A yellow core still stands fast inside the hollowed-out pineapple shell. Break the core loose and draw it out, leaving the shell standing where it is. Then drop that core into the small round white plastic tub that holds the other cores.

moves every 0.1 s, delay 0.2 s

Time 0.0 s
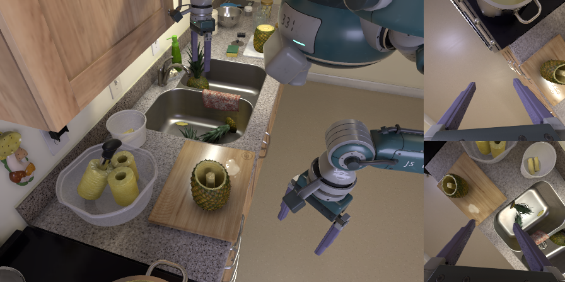C543 R490621471497599490455508589080e523566523 L542632327490600500437494577080e603571324

hold
R500502500 L500502500
R500506500e500506500 L500506500e500506500
R500512500e500513500 L500512500e500513500
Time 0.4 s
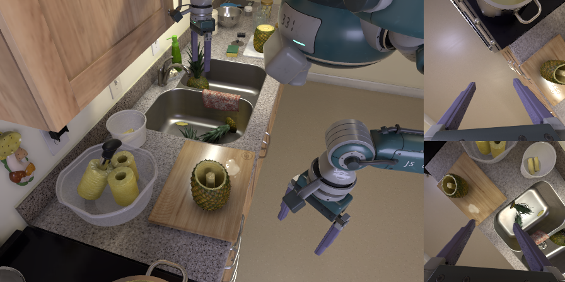C543 R490621471497599490455508589080e523566523 L542632327490600500437494577080e603571324

R500518500e500519500 L500518500e500519500
R500523500e500521500 L500523500e500521500
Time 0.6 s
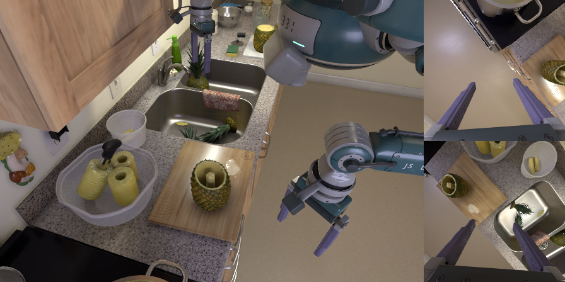C543 R490623471497599490455508589080e523567523 L542634327490600500437494577080e603572324

R500526500e500522500 L500527500e500523500
R500526500e500523500 L500526500e500524500
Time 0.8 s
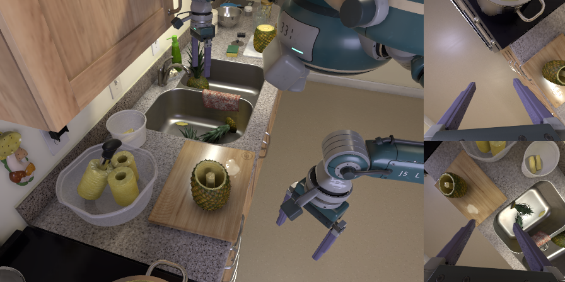C543 R490627471497599490455508589080e523571523 L542638327490600500437494577080e603576324

R500524500e500523500 L500524500e500524500
R500524500e500524500 L500524500e500524500
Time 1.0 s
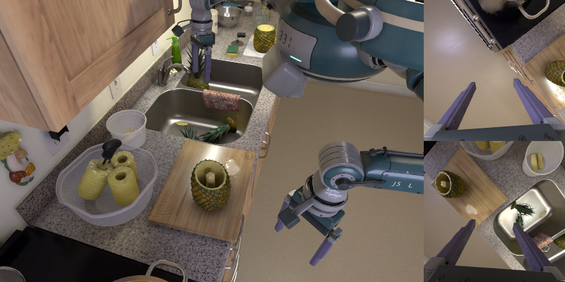C543 R490633471497599490455508589080e523576523 L542644327490600500437494577080e603581324

R500523500e500524500 L500523500e500523500
R500523500e500524500 L500522500e500523500
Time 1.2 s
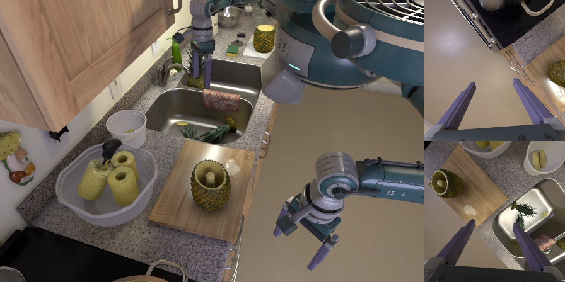C543 R490638472497599490455508589080e523581523 L542649327490600500437494577080e603586324

R500523500e500523500 L500523500e500523500
R500522500e500523500 L500522500e500523500
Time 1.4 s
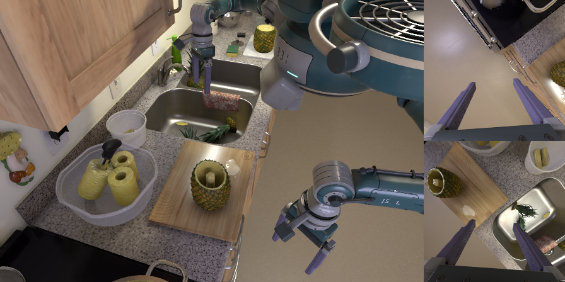C543 R490643472497599490455508589080e524586523 L542654327490600500437494577080e603591324

R500522500e500523500 L500522500e500523500
R500523500e500523500 L500523500e500523500
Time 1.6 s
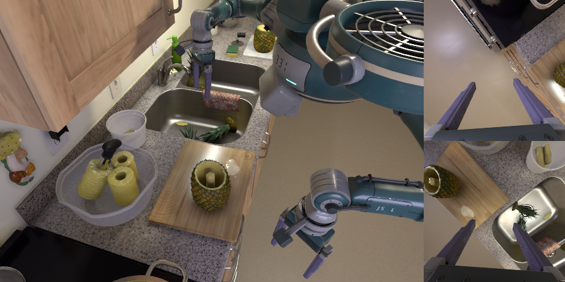C543 R490649472497599490455508589080e524593523 L542660327490600500437494577080e603598324

R500523500e500523500 L500523500e500523500
R500523500e500523500 L500523500e500523500
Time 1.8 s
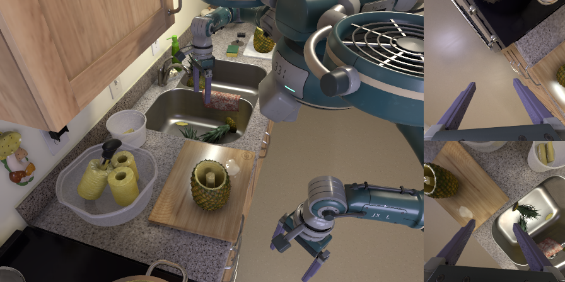C543 R490654471497599490455508589080e524598523 L542665327490600500437494577080e603603324

R500521500e500523500 L500521500e500522500
R500516500e499522500 L500516500e500520500
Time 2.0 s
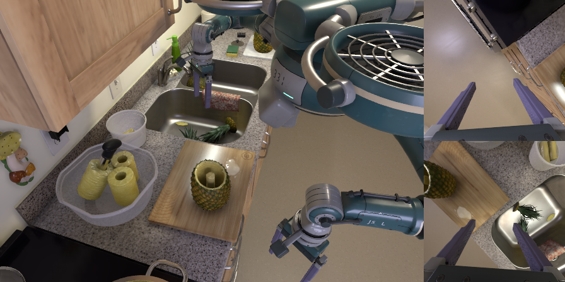C543 R490657472497599490455508589080e524600523 L542669327490600500437494577080e603605324

R500509500e499514500 L500509500e500513500
Re500505500
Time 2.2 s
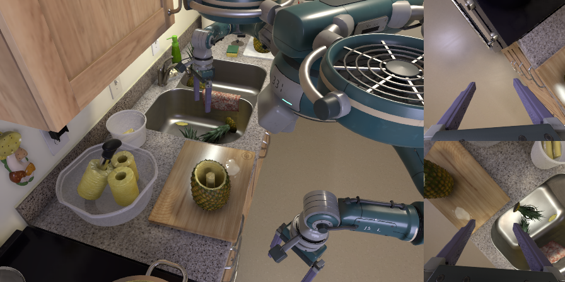C543 R490662472497599490455508589080e524605523 L542673327490600500437494577080e603610324

hold
hold
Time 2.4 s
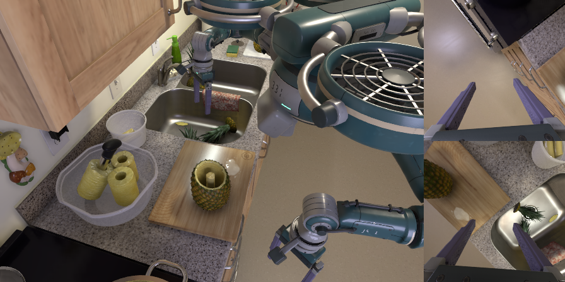C543 R490663472497599490455508589080e523609523 L542674327490600500437494577080e603613324

hold
R500501500
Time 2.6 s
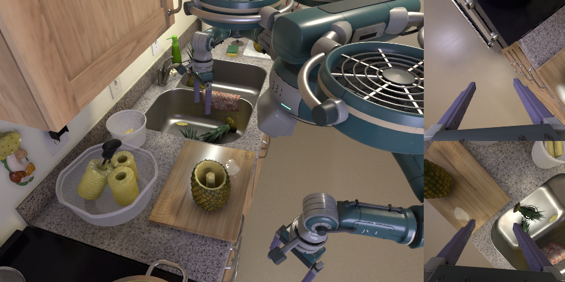C543 R490663472497599490455508589080e523609523 L542674327490600500437494577080e603613324

hold
Re500505499
Re501511498
Re501514497
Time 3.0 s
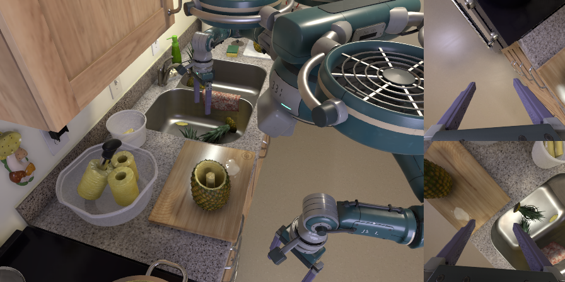C543 R490663472497599490455508589080e524609523 L542675327490600500437494577080e603613324

Re501515496
R500501499500500500460e500514496 L499500501500501500460
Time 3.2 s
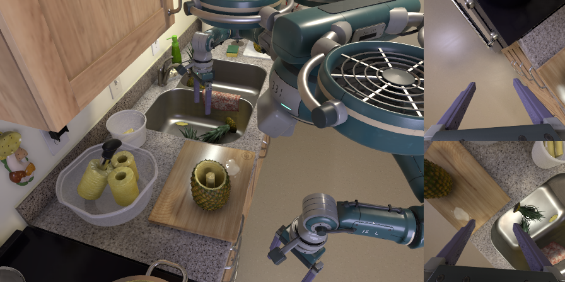C543 R490663472497599490455508589080e524611523 L542675327490600500437494577080e603614324

R500501494500499501460e497506497 L496500505500504502460
R501501489499497502460e495498498 L492499511499507505460
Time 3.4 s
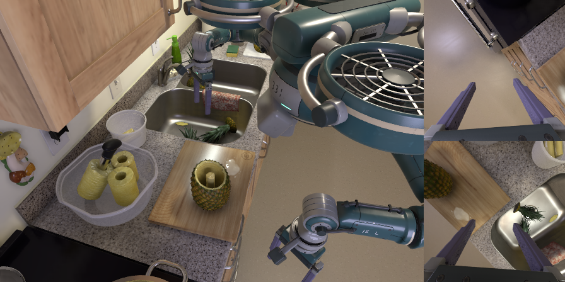C543 R490663472497599490455508589080e524614522 L542675327490600500437494577080e603614324

R501501482498495502500 L488497516499511508500
R502502477497494503500 L485497519499513509460
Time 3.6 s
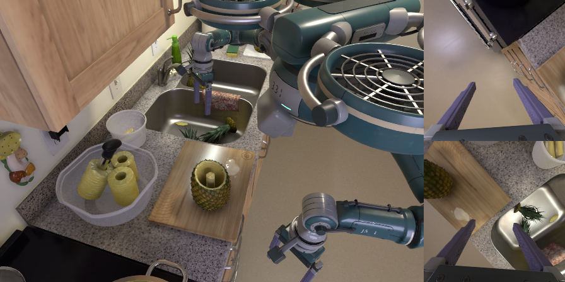C543 R490663471496599490455508589080e523616522 L541675328489599500438494579079e603614324

R502502476497494503464 L485497517499513508460
R502502477497494503500e486484496 L488498516499512507460
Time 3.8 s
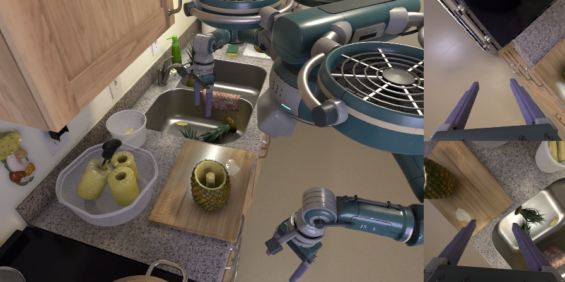C543 R491664466495599488451508587068e520611521 L538674332482598500447491584057e603614324

R502501478497494503500 L488498515499511507460
R502502473497493503500 L487497517499512508466
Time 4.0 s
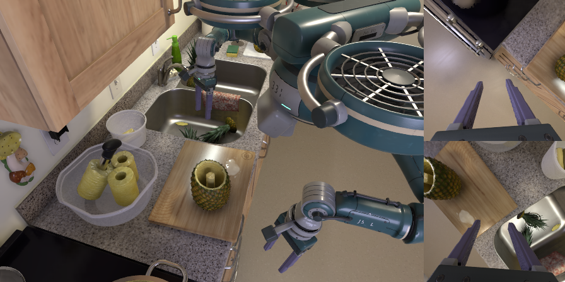C543 R491664462493599487447508585054e518608521 L536673335478598501454489588043e603614324

R502502469497492504500 L485496519499514509500
R503502466496492505500 L484496521499515510500
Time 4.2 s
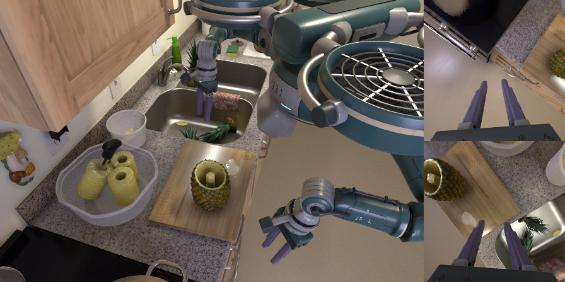C543 R491664458491598485444508582040e516608519 L533673338473596502462488592025e603615324

R503502467496492505500 L484496522499516510500
R503503467497491504500 L484496521499516510500
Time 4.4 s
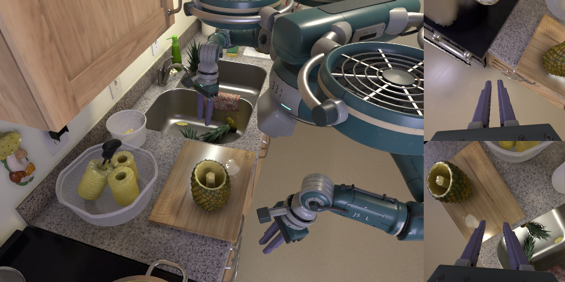C543 R492665451490598482439508579036e513617515 L530672342468595504472487595007e603616324

R503503467497491504500 L485496521499516510500
R503502468496492505500 L485496521499515510500
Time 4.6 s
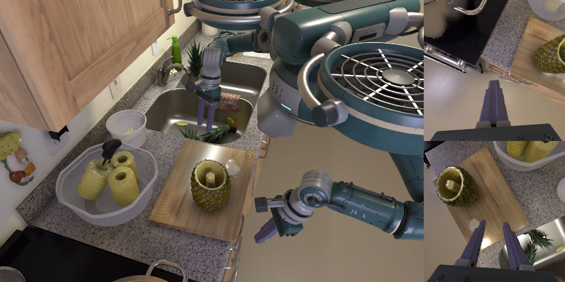C543 R493665445488597479434508575036e511623509 L527671347462592507484486598000e602617325

R503502468496492505500 L485496522499515510500
R503502467497491505500 L484496522499516511500
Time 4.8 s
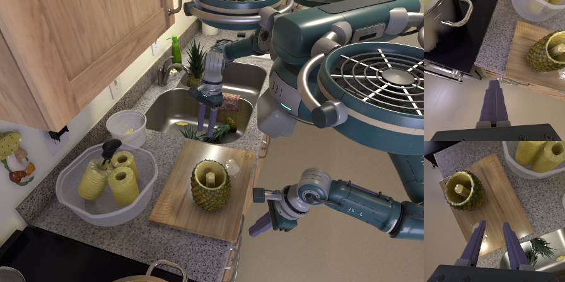C543 R493666438486596476429507570036e508628503 L523670351456589511496486599000e602618325

R503503467497491504500 L484496522499516511500
R503503468496491504500 L485496522499515510500
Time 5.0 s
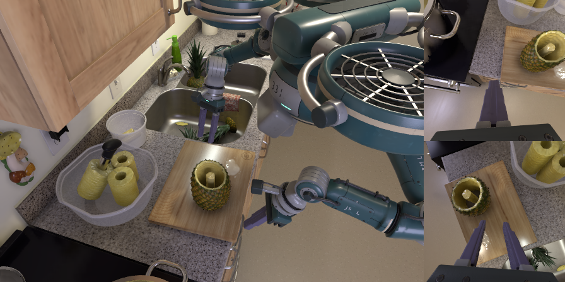C543 R494666431484595473425506566036e507631498 L520670356451586515508487599000e601620325

R504502468496492504500 L485495523499515510500
R504502467496492505500 L484495524499516510500
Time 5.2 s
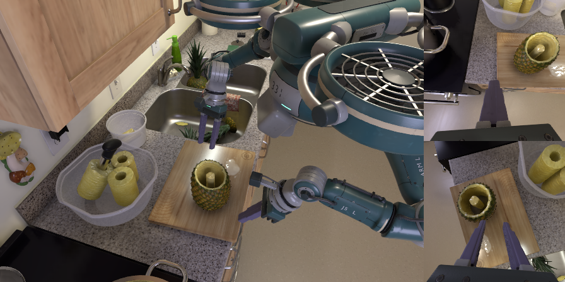C543 R494667424483594470420505560036e506634492 L517669360447582520521489597000e600621326

R503502468497492505500 L484496526499516510500e486505502
R503501472497492504500 L482499532499514509500e479505502
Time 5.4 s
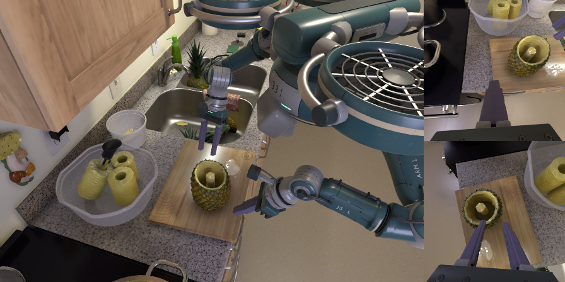C543 R495667417482593467417504555036e505636487 L514668365444579525532492594000e598623327

R503501475497493503500 L480502536499511508500e474507504
R502501481498495503500 L483504533500507505500e474509507
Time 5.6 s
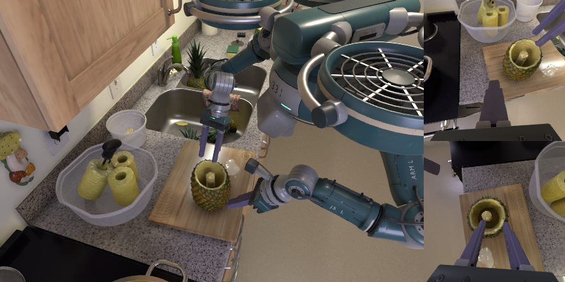C543 R496668410481591464414502550036e505637482 L510667371442575532543496590000e595625327

R502501486498497502500 L489505526e479507507
R501501493 L495503514500500500500
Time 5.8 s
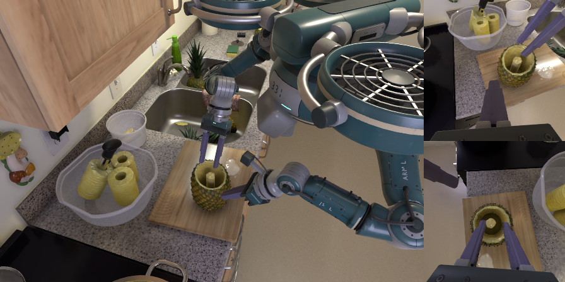C543 R496668405481590461411501546036e504638478 L506668378440572536551499586000e589626328

R500500498499499500500 L498501505
R500500500
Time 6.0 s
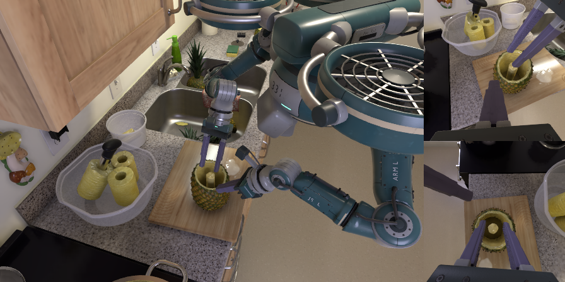C543 R497668402480589460410500543036e504638476 L503669384440571538553500585000e585628329

hold
R500502500
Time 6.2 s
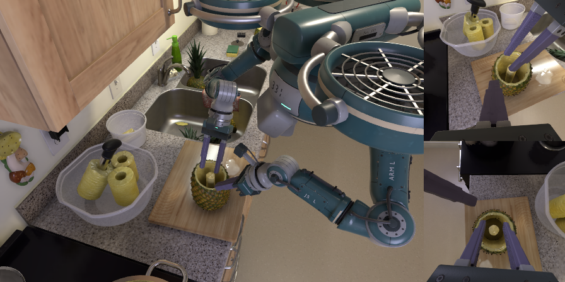C543 R497669401481589459410500543036e504638476 L503669385440571537553500585000e583628330

R499510500 L498503502
R499518501 L495506505e493501502
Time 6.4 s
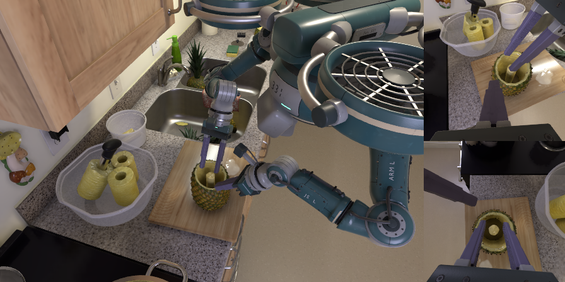C543 R497669401481589459409500542036e504638476 L503669385440571537553500585000e583628330

R499522501 L493508507e489499502
R500522500 L492508508e487498502
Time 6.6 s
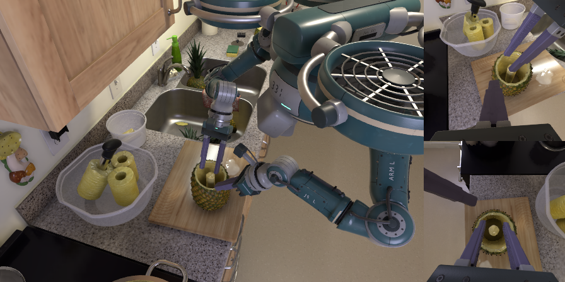C543 R497671401481589459409500542036e506639478 L502670386440571537553500585000e582629330

R500522500 L492509508e487500503
R500522501 L492509508e489503505
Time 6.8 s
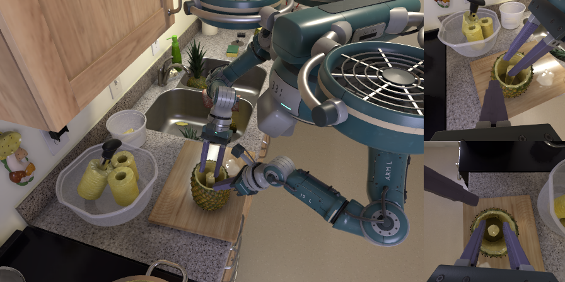C543 R496676401481589459409500542036e507641479 L501671387440571537553500585000e580628331

R500520501 L492508508e490504505
R500517500500500500464 L494507507e491502505
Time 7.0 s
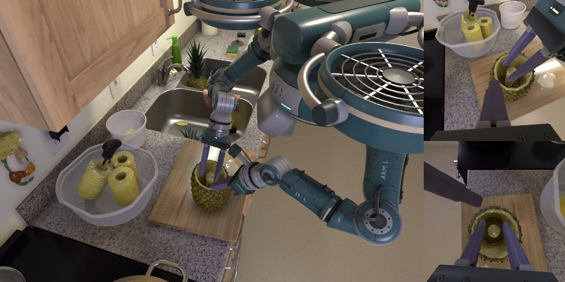C543 R496679401481589459409500542036e508641479 L499673389440571537553500585000e578628331

R500510500 L496508505e494501503
L499508504e496501502
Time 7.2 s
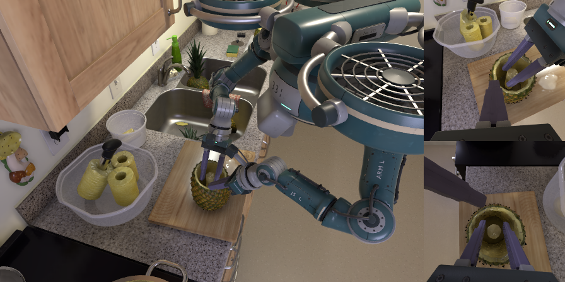C543 R496684402481589459409500542036e509642481 L498675391440571537553500585000e576629332

L500508505e497501502
R500500500 L500507504e497501502
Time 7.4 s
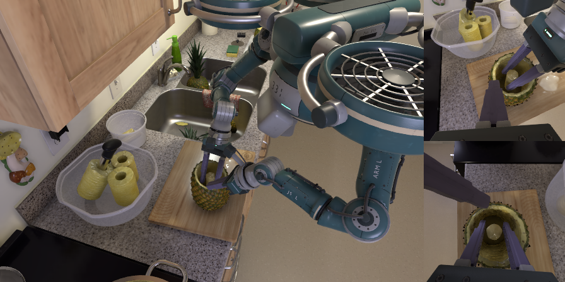C543 R497686401481589459409500542033e510643481 L497676392440571537553500585000e575630333

L500507502e499501501
L500505500
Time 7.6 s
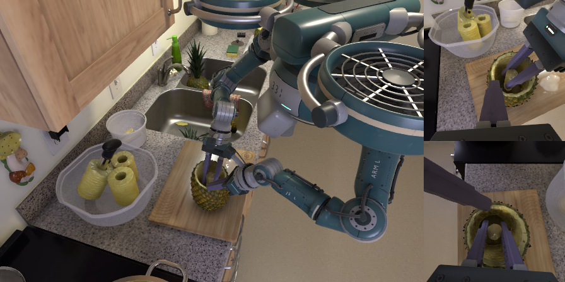C543 R497686401481589459409500542025e510643481 L497678393440571537553500585000e574630334

R500500500500500500500 L501505500
hold
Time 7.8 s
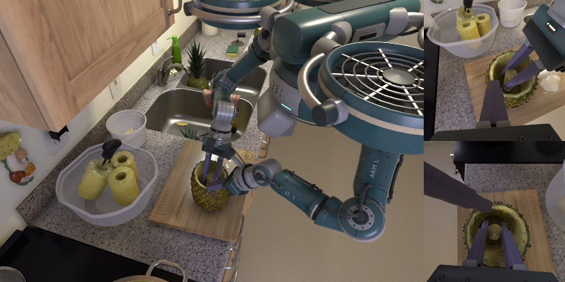C543 R497686402481589459409500543025e510643481 L496679393440570538553500585000e574630334

L500502500
hold
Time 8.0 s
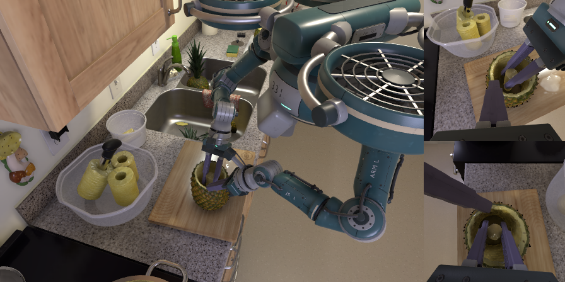C543 R497687402481589459410500543025e510643481 L497680393439570538553500585000e574630334

hold
hold
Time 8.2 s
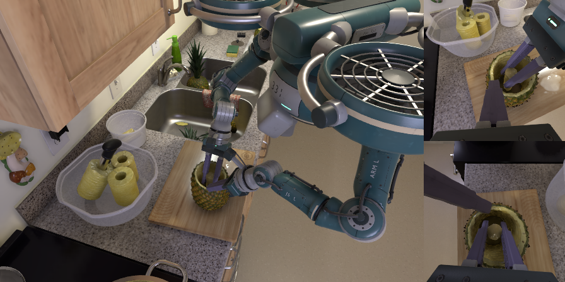C543 R497687401481589459409500543025e510643481 L497680393440571537553500585000e574630334

R500497500
R500495500
R500493500
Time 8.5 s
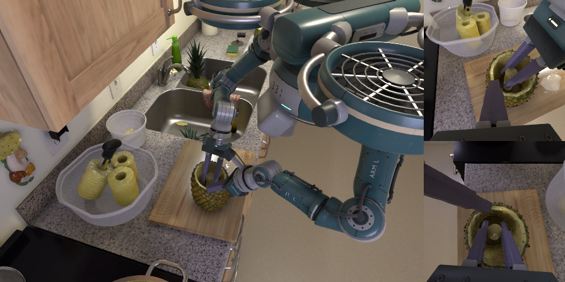C543 R497686401481589459409500543025e510643481 L497680393440571537553500585000e574630334

R500492500
R500491500
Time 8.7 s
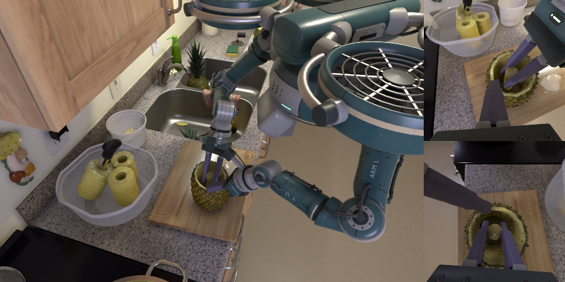C543 R497685401481589459410500543025e510643481 L497680393440571537553500585000e574630334

R499491500
R500494501
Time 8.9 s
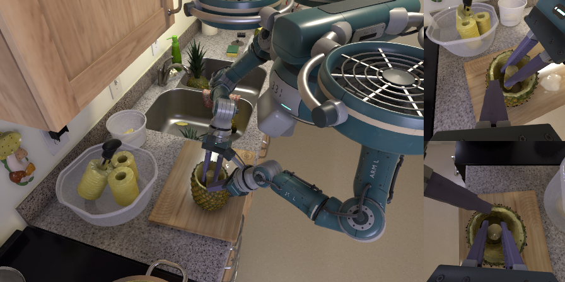C543 R497683401481589459409500543025e509643480 L497680393440571537553500585000e574630334

hold
hold
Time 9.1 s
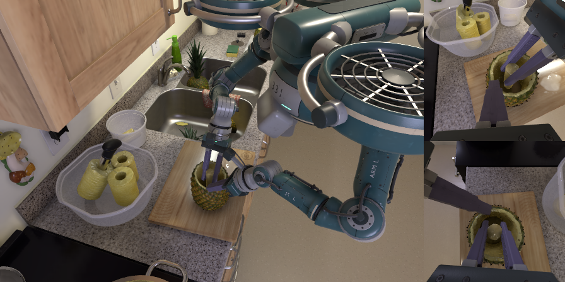C543 R496682401481589459409500542025e509642480 L497680393440571537553500585000e574630334

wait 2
R499488500
R499475499 L500499500
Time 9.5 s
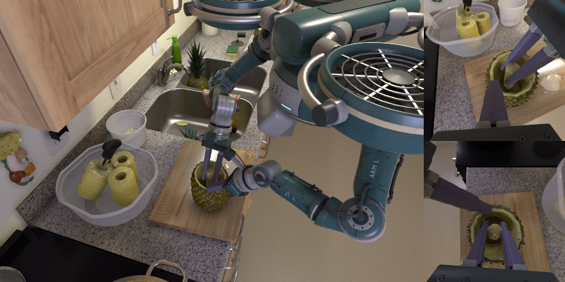C543 R497681402481589459409500542025e509642480 L497680393440571537553500585000e574630334

R499462499498500501500 L502491498
R500454500495500502500 L505481493500499500518
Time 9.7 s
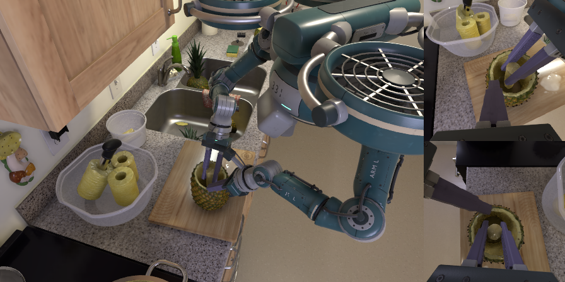C543 R496678402481589459410500543025e507641479 L497680393440571537553500585000e574630334

R499451501492501504500 L510477483499496497500
R495453504490502505500 L515479476498493495540
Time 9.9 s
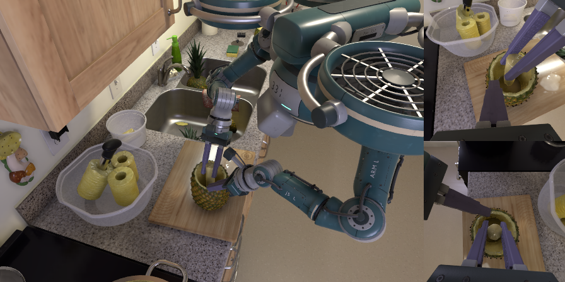C543 R496669401480588457410500543025e504638478 L497677392440571537553500585000e575628332

R484464515490507506500 L518482471497490494537
R471479527491512505500 L519485468497488493540
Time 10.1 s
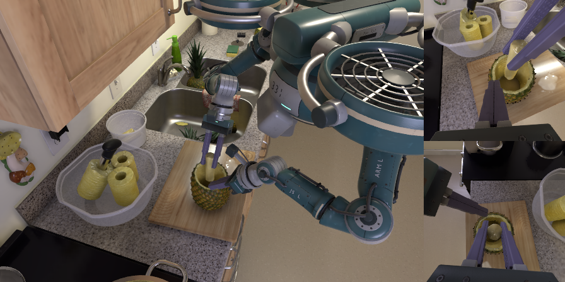C543 R496662402478586453410500543025e503637478 L499674390440572536551500586004e576626331

R463492535493516504500 L520486466497488492540
R460500538495517504500 L520487467497489492540
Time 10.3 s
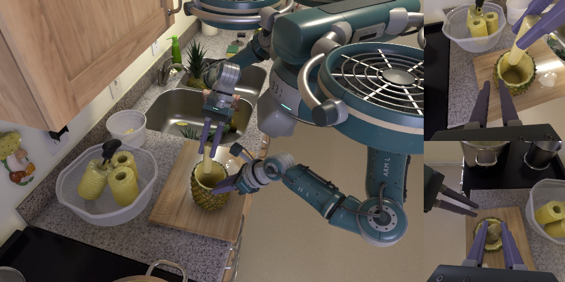C543 R494653404472581448412500547025e502635482 L503670384441575530545500589022e579623328

R459504539497518503500 L518487470497490493540
R458506541498518502500 L515490476497491494500
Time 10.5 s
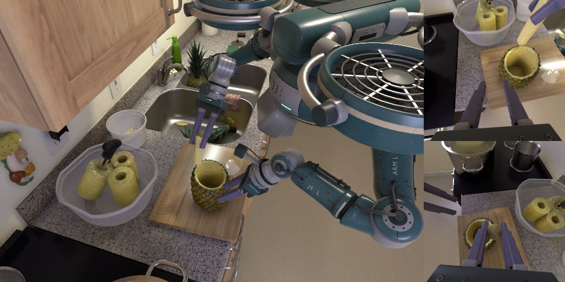C543 R486651411464577447417500556025e504633491 L507667377443579523537499593040e583619325

R458508541499518502500 L508494485498494496500
R459509541500518502500
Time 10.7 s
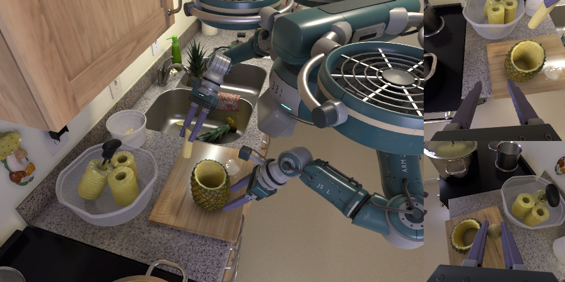C543 R477652419456575450425500566025e508631500 L511664370445582518530500595058e586615324

R459509541500519501500
R460508542500519501500
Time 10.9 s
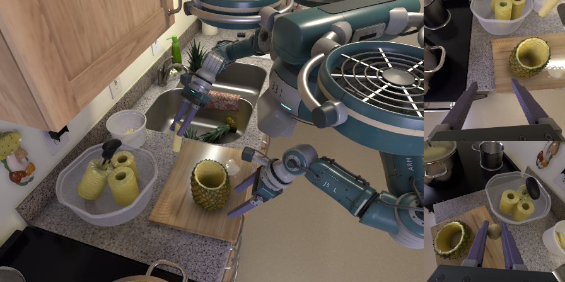C543 R469654428449574455434501575025e511627506 L513662367447584514525500597076e587613323

R460508542500518501500
R460508541500518501500
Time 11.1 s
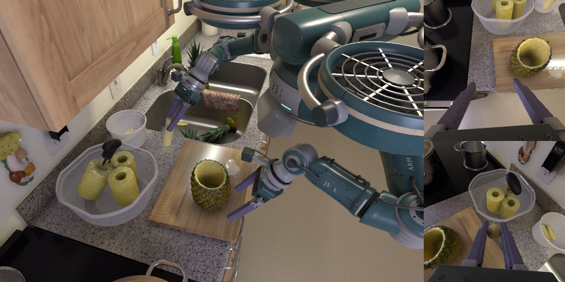C543 R460656437443573462445500583025e513625510 L513662367447584513525500597080e587613323

R460508541500518501500
R461508541500518501500
